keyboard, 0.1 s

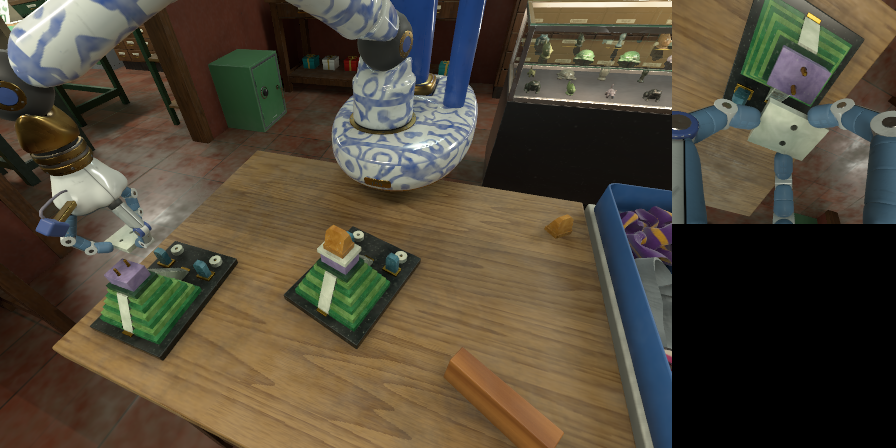R -370 360 367, 1 100 1, -91 1 42, 46, tips 0 -31 136, 27 15 136, -28 15 136. Base. Camera 1318, -5 69 72, 100 7 0

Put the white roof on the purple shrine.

> a2 f2 s9 q1 x15
